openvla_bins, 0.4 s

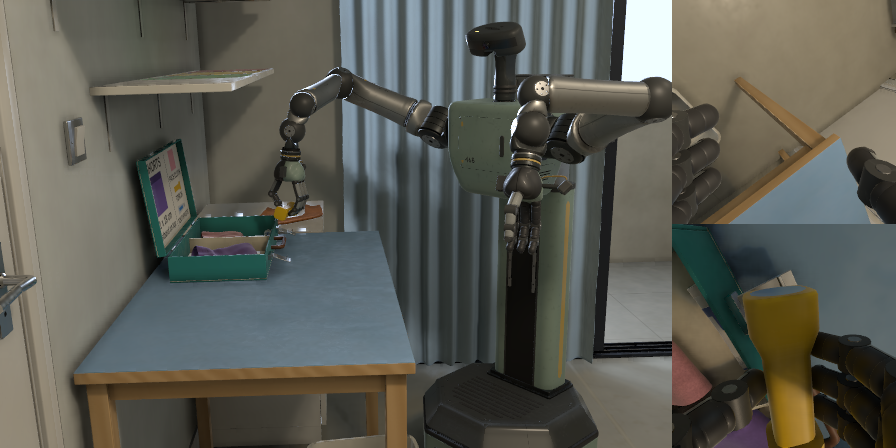R -148 -45 2102, -9 97 21, 94 15 -31, 23, tips 0 -18 143, 23 23 146, 0 22 146, -23 23 146. L 360 32 1415, -17 97 -17, -46 -23 -86, 81, tips 0 50 145, 23 -49 147, 0 -49 146, -23 -49 147. Base. Camera 1352, -3 -97 -24

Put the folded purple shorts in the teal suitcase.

101 129 135 136 99 118 17 128 128 128 128 128 128 128 128 128 128 128 128 128 128 128 128 128 128 167 128 128 128 128 128 128 128 128 128 128 128 128 128 128 128
